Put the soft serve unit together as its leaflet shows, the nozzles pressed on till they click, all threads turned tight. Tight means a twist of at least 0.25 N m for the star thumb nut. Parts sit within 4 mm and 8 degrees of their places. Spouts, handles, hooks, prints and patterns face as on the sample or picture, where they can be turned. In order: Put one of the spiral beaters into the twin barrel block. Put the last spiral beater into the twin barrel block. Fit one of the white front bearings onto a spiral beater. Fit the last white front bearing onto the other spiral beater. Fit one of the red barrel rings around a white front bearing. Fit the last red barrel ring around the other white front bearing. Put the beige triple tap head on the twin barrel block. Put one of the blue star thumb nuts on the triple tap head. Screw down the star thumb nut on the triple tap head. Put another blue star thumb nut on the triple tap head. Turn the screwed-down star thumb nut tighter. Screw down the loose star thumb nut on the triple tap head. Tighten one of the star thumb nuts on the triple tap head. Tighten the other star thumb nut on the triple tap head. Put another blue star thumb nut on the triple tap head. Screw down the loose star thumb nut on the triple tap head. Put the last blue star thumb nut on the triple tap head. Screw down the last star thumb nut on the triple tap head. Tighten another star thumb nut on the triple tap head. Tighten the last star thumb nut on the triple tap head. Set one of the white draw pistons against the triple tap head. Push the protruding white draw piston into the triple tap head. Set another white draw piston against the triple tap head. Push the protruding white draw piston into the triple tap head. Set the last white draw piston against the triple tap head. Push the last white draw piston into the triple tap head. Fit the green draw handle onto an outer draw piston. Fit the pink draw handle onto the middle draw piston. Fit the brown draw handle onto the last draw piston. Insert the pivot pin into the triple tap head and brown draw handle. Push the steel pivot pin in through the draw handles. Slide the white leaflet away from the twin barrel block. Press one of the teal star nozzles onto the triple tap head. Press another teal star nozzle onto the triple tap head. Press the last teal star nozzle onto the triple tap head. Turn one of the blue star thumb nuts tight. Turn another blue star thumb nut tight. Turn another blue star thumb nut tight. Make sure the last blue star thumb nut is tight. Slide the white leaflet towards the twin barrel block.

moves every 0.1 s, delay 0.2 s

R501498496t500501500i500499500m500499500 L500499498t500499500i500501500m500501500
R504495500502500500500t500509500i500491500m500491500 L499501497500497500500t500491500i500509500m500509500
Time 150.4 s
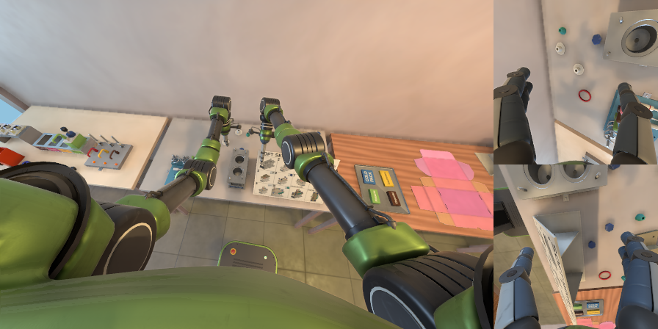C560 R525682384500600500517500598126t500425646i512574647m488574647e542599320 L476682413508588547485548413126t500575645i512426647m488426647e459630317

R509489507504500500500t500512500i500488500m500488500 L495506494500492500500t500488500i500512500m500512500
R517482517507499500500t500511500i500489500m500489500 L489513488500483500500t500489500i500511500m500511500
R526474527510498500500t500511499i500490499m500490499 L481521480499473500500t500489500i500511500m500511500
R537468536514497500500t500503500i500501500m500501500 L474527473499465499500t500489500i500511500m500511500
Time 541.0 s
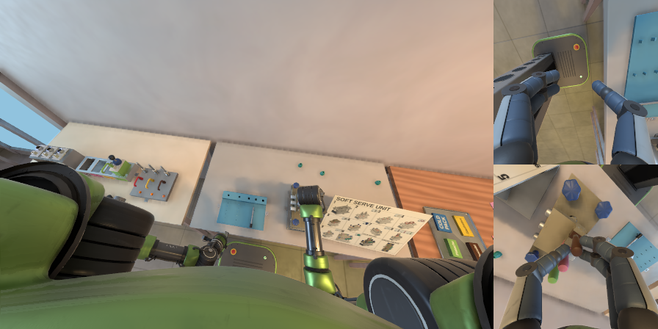C559 R573701311498600499415497448014t500482645i512515647m488512646e556653217 L469735269500600500542500591048t500534646i512468647m488468646e390634267

Rm500503501
hold
hold
R501492499
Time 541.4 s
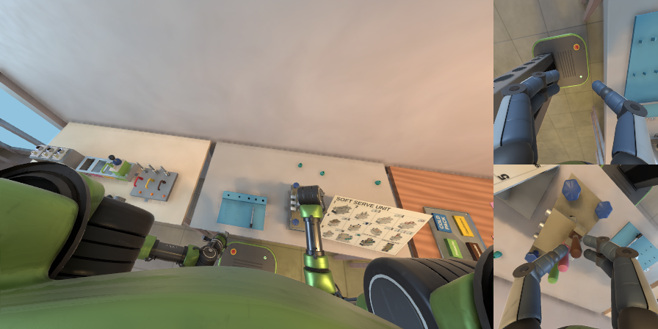C559 R573701311498600499415497448023t500479645i512519647m488519646e556653217 L469735269500600500542500591048t500534646i512468647m488468646e390634267

R500484499t500502500i500498500m500498500
R494476500500502500500i500497499m500497499
R485475500500505500500i500498500m500498500
R466482501501509500500t500502499i500498499m500497499
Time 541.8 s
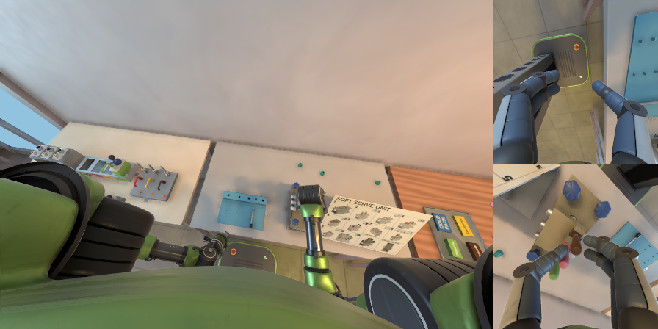C559 R573698311498600499415497448022t500480645i512519647m488519647e556653217 L469735269500600500542500591048t500534646i512468647m488468646e390634267

R448493501501512500500t500499500i500501500m500501500
R435512499500515499500t500500501i500500501m500501500
R430530496500517500500i500500501
R432546492500519500500
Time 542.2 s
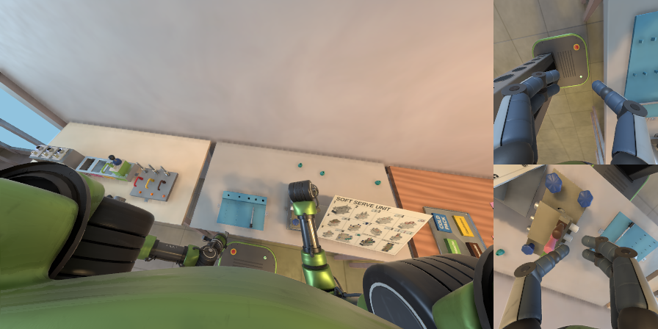C559 R561693312498600500410498456019t500481645i512517646m488517646e558654220 L469735269500600500542500591048t500534646i512468647m488468646e390634267

R437556489500519500500
R441562486500519501500
R443564485500519501500
R442564484500520501500
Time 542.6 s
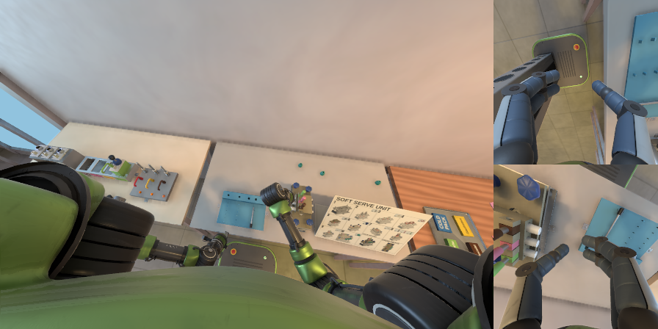C559 R540707310499600500403499475019t500481646i512517647m488518646e561654227 L469735269500600500542500591048t500534646i512468647m488468646e390634267

R440562484500520500500
R442559486499520500500
R447555488499520500500
R462545491499517500500
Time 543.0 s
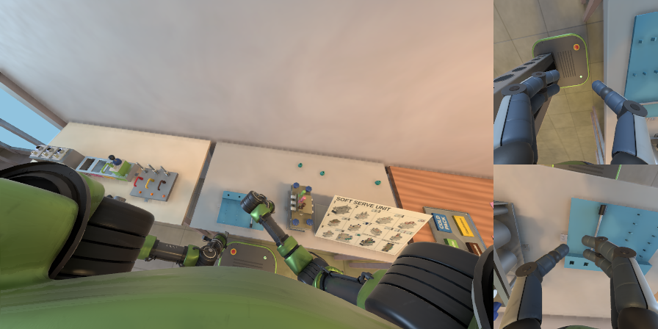C559 R521728306499600501400500496019t500481646i512517647m488518646e557655236 L469735269500600500542500591048t500534646i512468647m488468646e390634267

R477533494499513500500
R490520497499508500500
R497511498500505501500
hold
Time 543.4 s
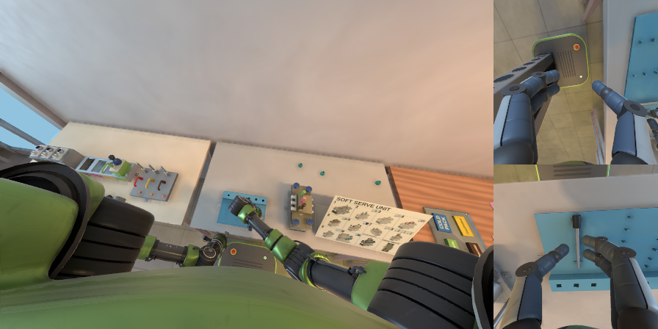C560 R509742303501600500401501514019t500481646i512517647m488518646e547654247 L469735269500600500542500591048t500534646i512468647m488468646e391634267

R500502499
hold
hold
hold
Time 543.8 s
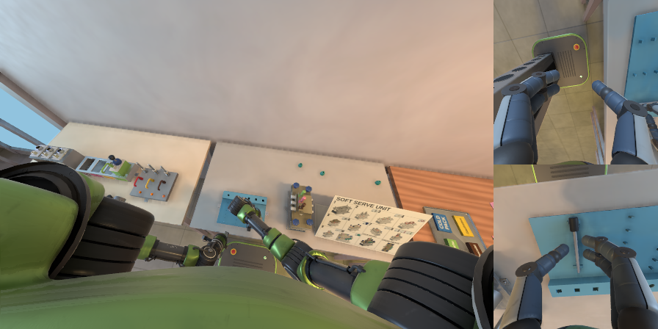C559 R508744303500600500401500517019t500481646i512517647m488518646e545653249 L469735269500600500542500591048t500534646i512468647m488468646e390634267

hold
hold
R501506500
R501513501
R501518502
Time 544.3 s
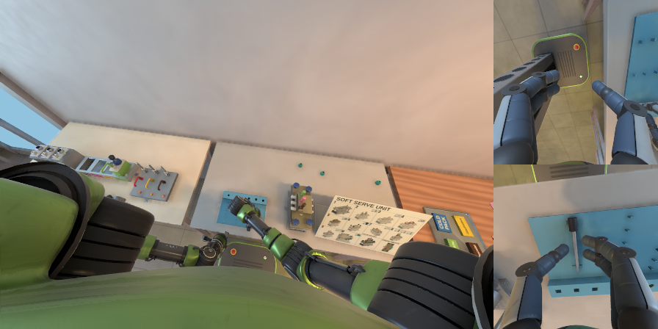C560 R508744303500600500401500517019t500481646i512517647m488518646e545653249 L469735269500600500542500591048t500534646i512468647m488468646e390634267

R501519501
R501514500500500500500
hold
hold
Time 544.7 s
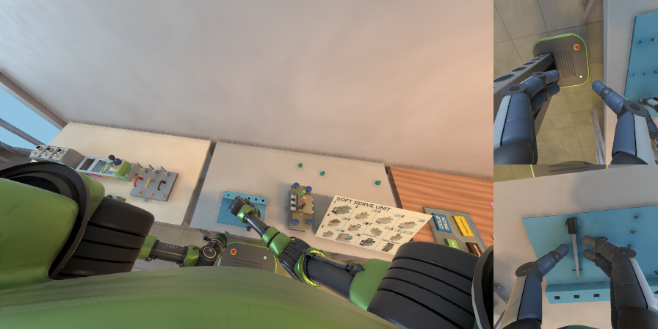C559 R508749304500600500401500517019t500481646i512517647m488518646e543653251 L469735269500600500542500591048t500534646i512468647m488468646e390634267

Rt500505500i500495500m500496501
Ri500494500m500496500
Rt500506500m500495500
Rt500506500i500494500m500494500
